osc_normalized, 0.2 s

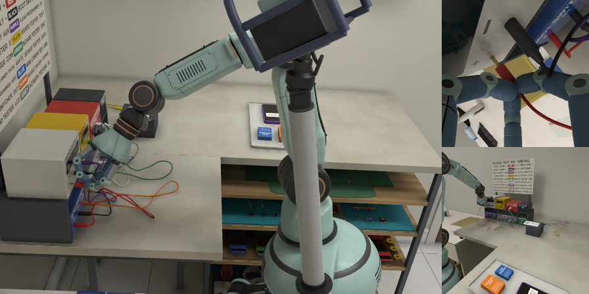R 438 302 1002, 38 55 -74, -77 -26 -58, 2, tips 0 -7 128, 10 3 135, -10 2 135. Base. Camera -117 1117 1683, 24 -83 -51, -95 -31 6

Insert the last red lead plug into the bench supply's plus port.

[0.005, -0.001, 0.000, 0.000, 0.000, 0.000, 0.99, 0.000, 0.000, 0.000, 0.000, 0.000, 0.000, 0.000, 0.000, 0.000, 0.000, 0.000, 0.000]
